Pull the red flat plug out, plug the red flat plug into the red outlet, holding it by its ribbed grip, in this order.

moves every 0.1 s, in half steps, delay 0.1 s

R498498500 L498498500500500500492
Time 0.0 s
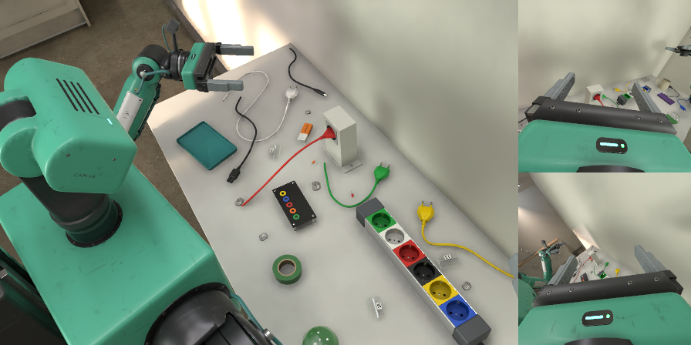C550 R569646320502507600595530496110e518716240 L466662454598508482483496402110e353728451

L506510503504498503500
L517530507511496506493
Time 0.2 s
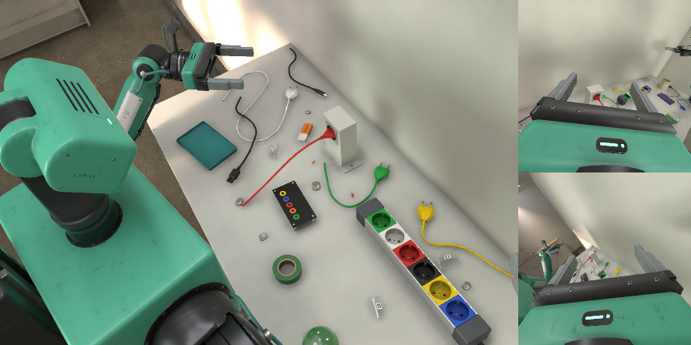C550 R569646320502507600595531496110e518716240 L466662454598508483483497402102e353728451

L528544516519492509500
L536550528525488508492
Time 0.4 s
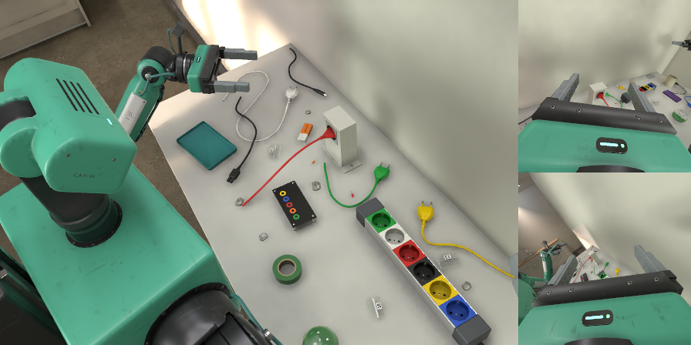C550 R569646320502507600595531496110e518716240 L470668456598513486486503401095e353727451

L538548532530484504500
L532540529530482500492
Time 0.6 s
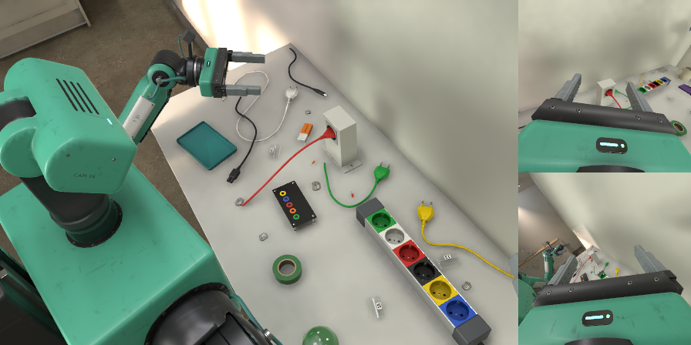C550 R569646320502507600595531496110e518716240 L473672459598515491490511401087e354728451

L525534522531482496500
L522532515531482494492
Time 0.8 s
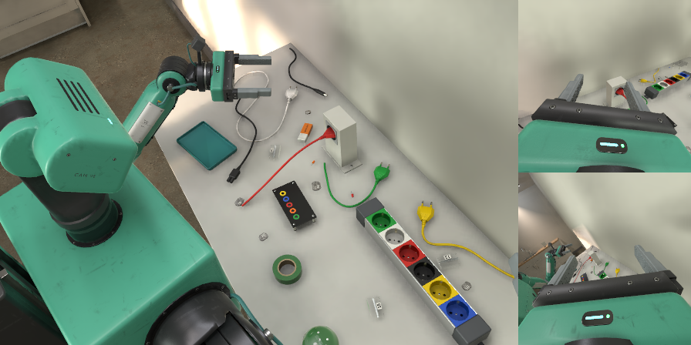C550 R569646320502507600595531496110e518716240 L477676462599515500496523403079e355729450

L519530509531484494500
L518530505533486493493
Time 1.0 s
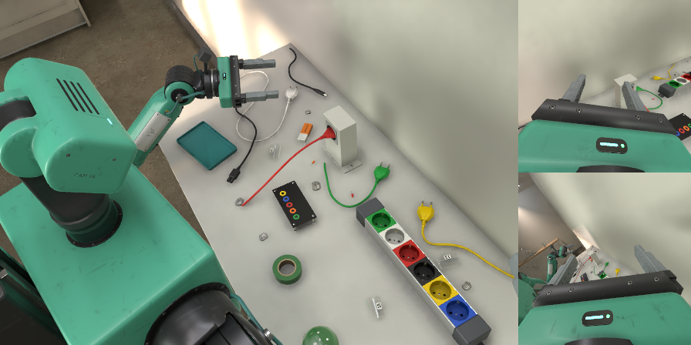C550 R569646320502507600595530496110e518716240 L480681463599512510504538407071e356734444

L516532500533490493500
L513532494533494495492
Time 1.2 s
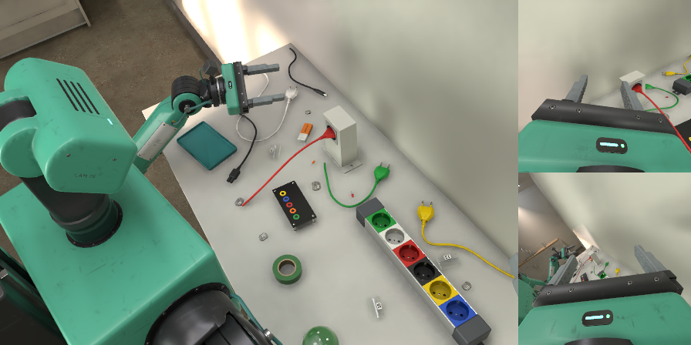C550 R569646320502507600595531496110e518716240 L482683463599509514508546412064e356735442

L512530490535498497500
L512530488535502497492
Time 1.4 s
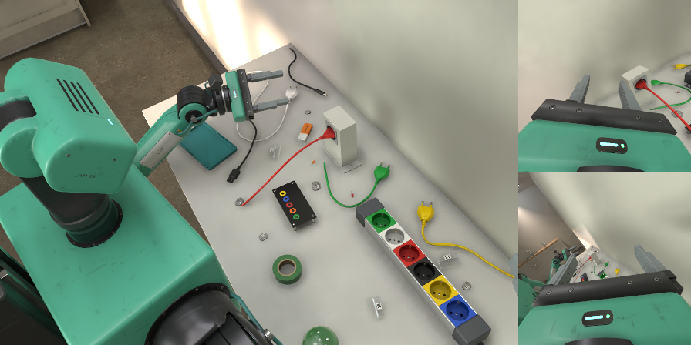C550 R569646320502507600595531496110e518716240 L484687462599505516510557419056e355737438

L512530488533506497500
L512528486533510497492
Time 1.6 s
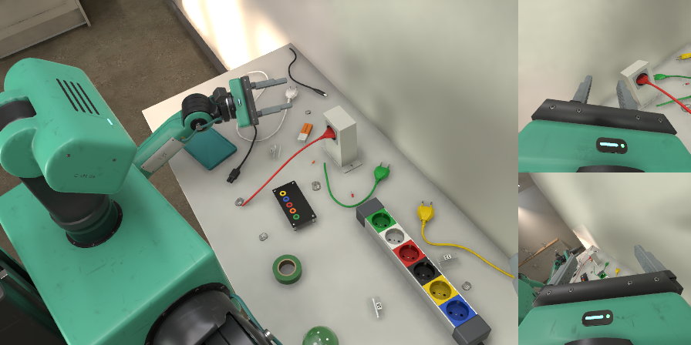C550 R569646320502507600595531496110e518716240 L486691461599501514510570429048e352736438

L511528483533514497500
L509526481533516497500
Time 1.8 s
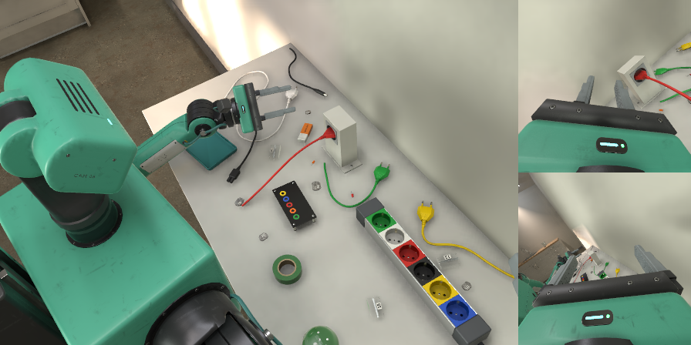C550 R569646320502507600595531496110e518716240 L487693459599499511508576436040e350734440

L509524483533516497500
L509522483531518496500
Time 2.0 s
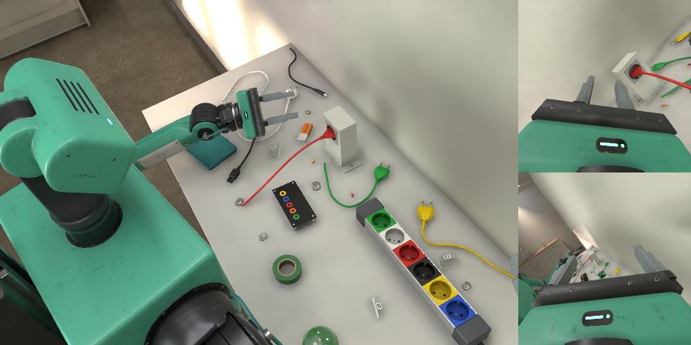C550 R569646320502507600595531496110e518716240 L488697457600497505505584446040e346728446

L509522481529520498500
L507522483529520498500
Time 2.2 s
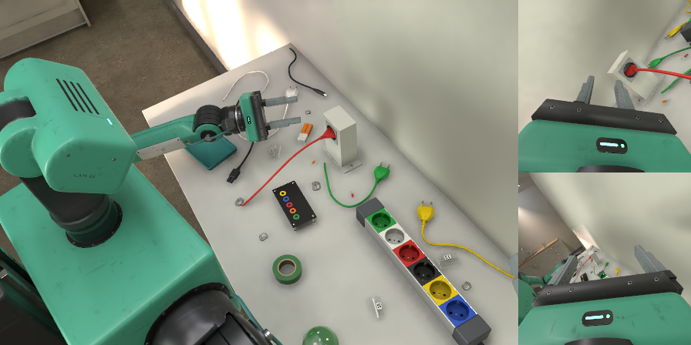C550 R569646320502507600595531496110e518716240 L489699455600495497503589455040e344721454

L507520483529520498500
L506518485529522498500
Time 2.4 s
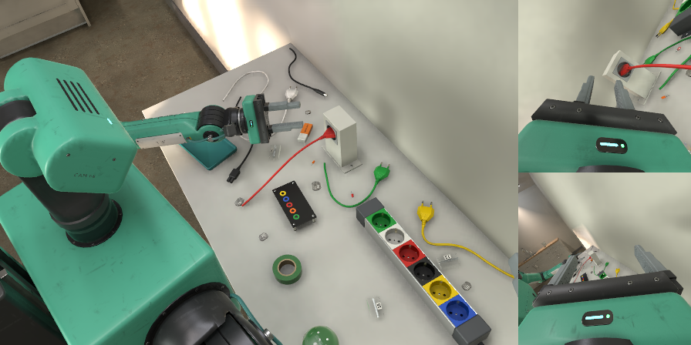C550 R569646320502507600595530496110e518716240 L490702453599495489501594465040e343710463

L506518487529522498500
L504518488529522498500
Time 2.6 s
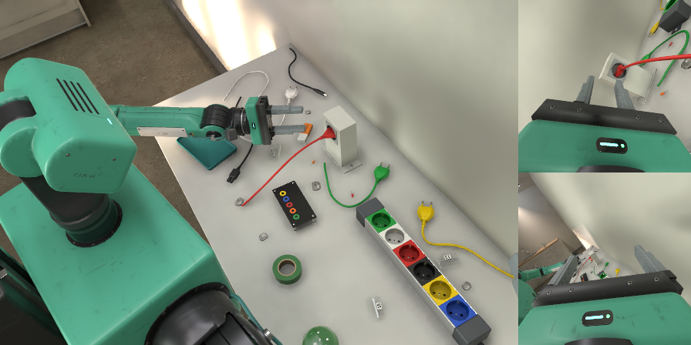C550 R569646320502507600595530496110e518716240 L491704452598496481499597476040e345699472

L504516486527522498500
L504514488523522497500
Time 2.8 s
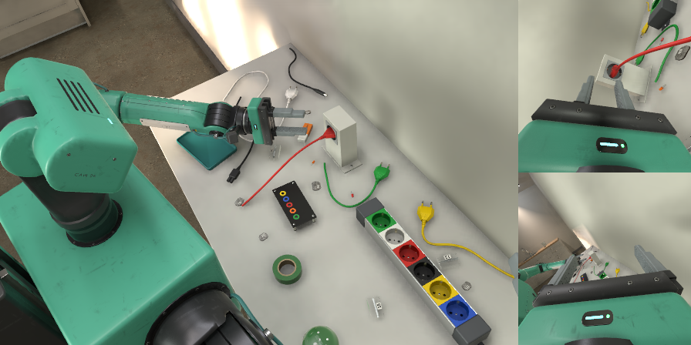C550 R569646320502507600595530496110e518716241 L492707451596497471499599488040e350686480

L504512488519518497500
L501510492516514498500
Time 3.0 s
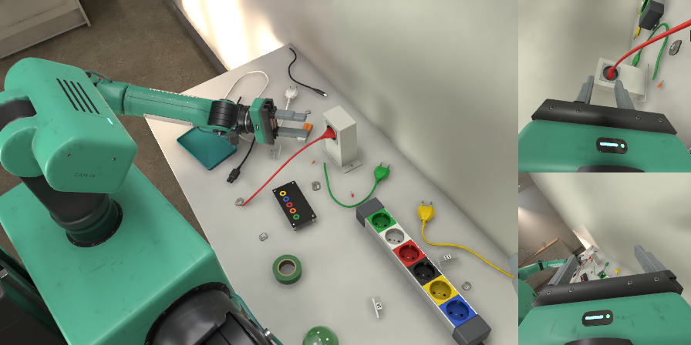C550 R569646320502507600595531496110e518716241 L492708450593498464500600496040e353683482

L499506494510510499500e518478513
hold
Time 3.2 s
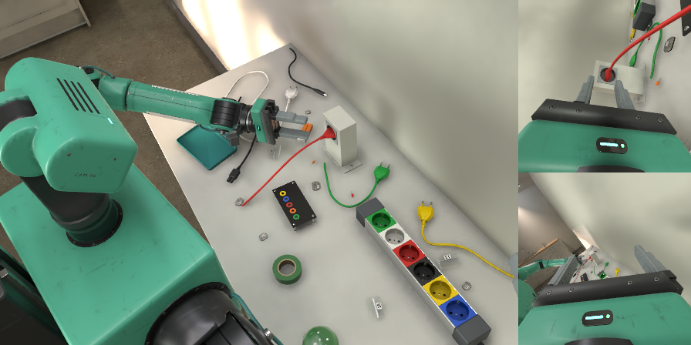C550 R569646320502507600595531496110e518716240 L492709449592500461500600500040e354682483

hold
hold
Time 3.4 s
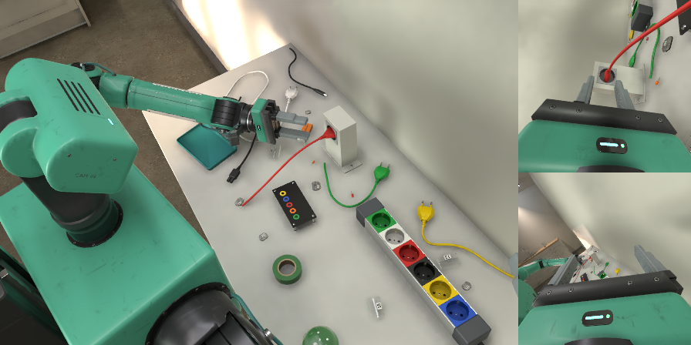C550 R569646320502507600595530496110e518716240 L492709449591500460500600500040e355680484

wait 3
L498496500
hold
hold
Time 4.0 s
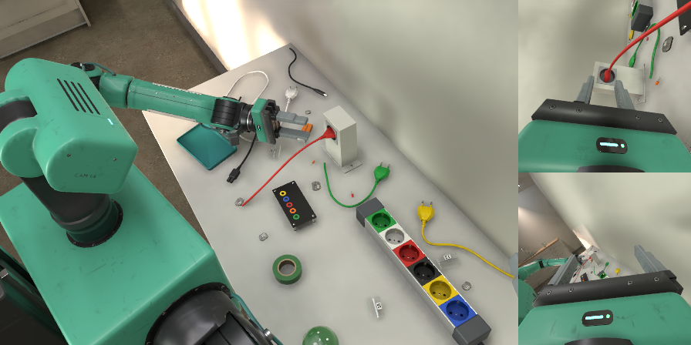C550 R569646320502507600595530496110e518716240 L492709449591500460500600500040e355680484

L500500498
L511506492e516506502
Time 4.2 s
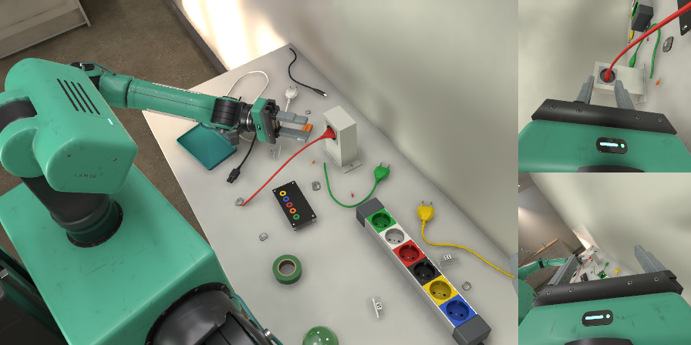C550 R569646320502507600595530496110e518716240 L492709449591500460500600500040e355680484

L525510483500500500496e532512505
L535510479e542516506
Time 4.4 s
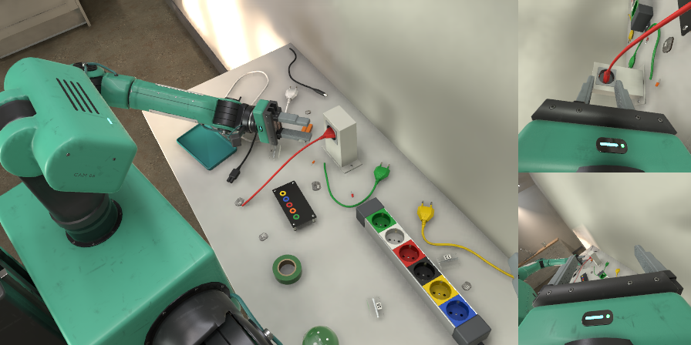C550 R569646320502507600595530496110e518716240 L494710448591500460500600500040e356680484

L540508477500498500495e546514507
L537502481e540514504
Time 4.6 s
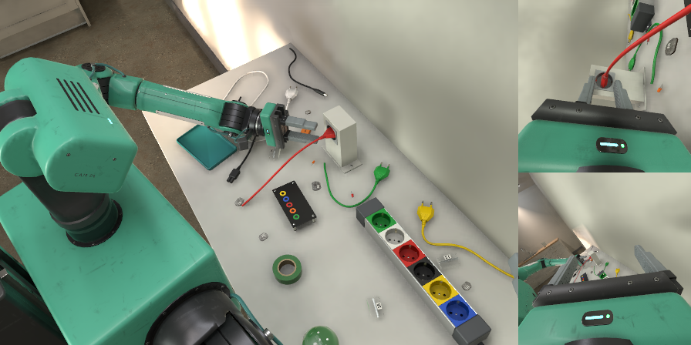C550 R569646320502507600595531496110e518716240 L499711446592500460500600500032e361682485

L528498486500500500496
L516500490
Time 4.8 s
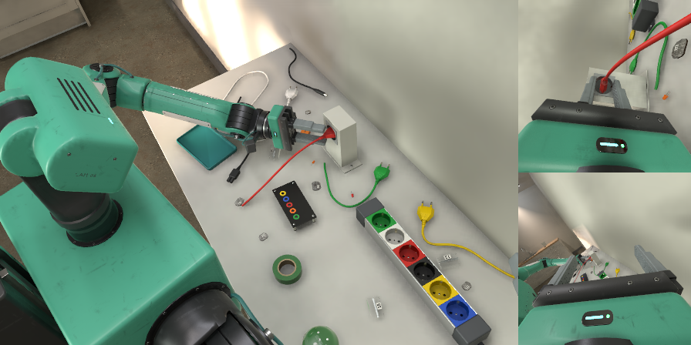C550 R569646320502507600595531496110e518716241 L503712443592500460500600500028e367684485

R496498499 L507498495
L502498498
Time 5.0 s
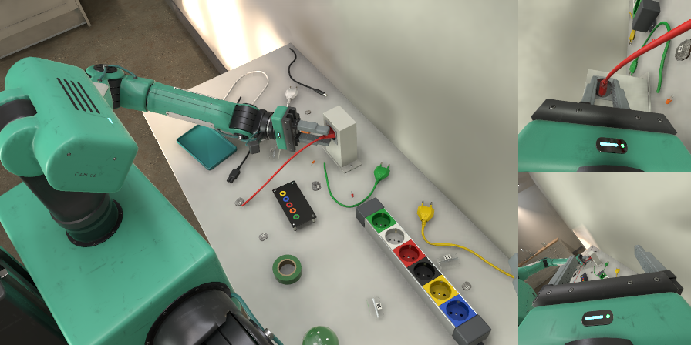C550 R569646320502507600595531496110e518716241 L504712443592500460500600500028e367685485

hold
hold
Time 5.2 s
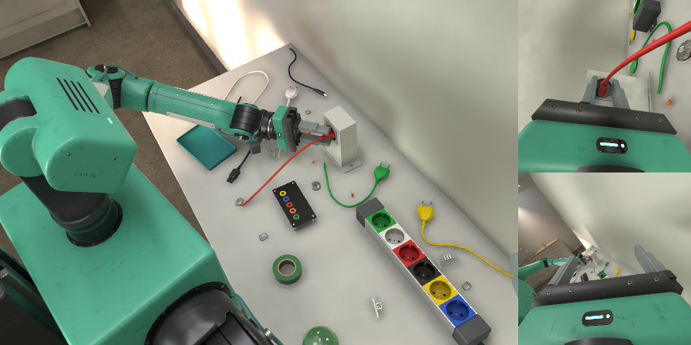C550 R569646320502507600595530496110e518716241 L505712443592500460500600500028e368685485

L498498500500500500472
hold
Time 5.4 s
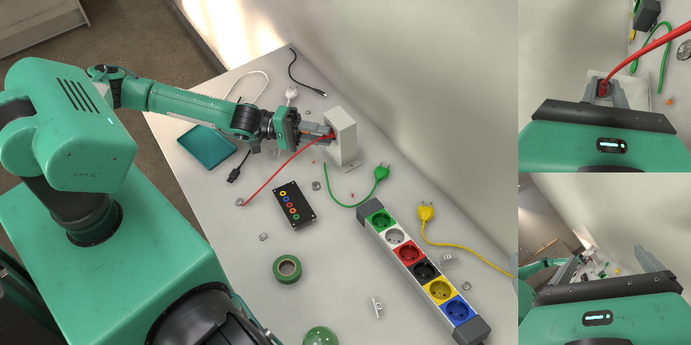C550 R569646320502507600595531496110e518716241 L505712443592500460500600500022e368685485

hold
hold
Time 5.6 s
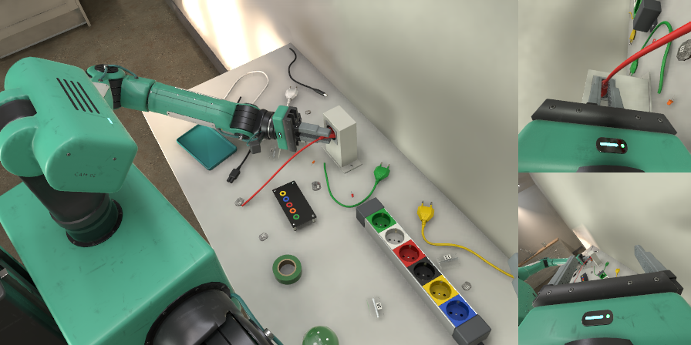C550 R569646320502507600595531496110e518716240 L505711443592500460500600500013e368685485

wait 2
L491500495
L483500491
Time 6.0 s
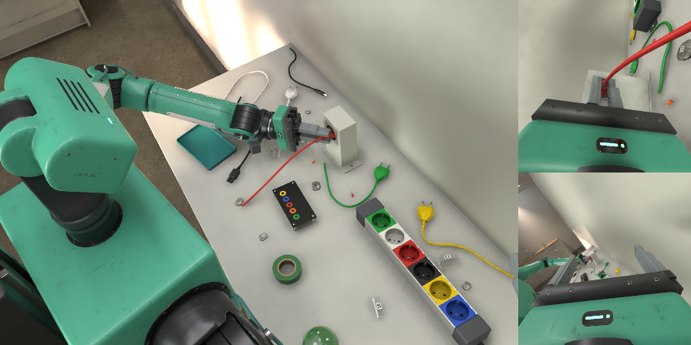C550 R569646320502507600595531496110e518716241 L505711443592500460500600500012e368685485

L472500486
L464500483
